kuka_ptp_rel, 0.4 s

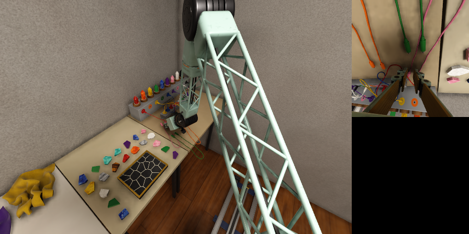R joints -11 51 122 160 38 4, 864 237 32, 62 34 -71, -48 88 0, 22. Torso joints 155. Base. Head -2 40. Camera 65 207 774, 77 -3 -64, -4 -100 0

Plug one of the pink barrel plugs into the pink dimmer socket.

PTP_REL {A1 -0.28, A2 0.44, A3 -1.90, A4 -0.30, A5 -1.37, A6 0.74}
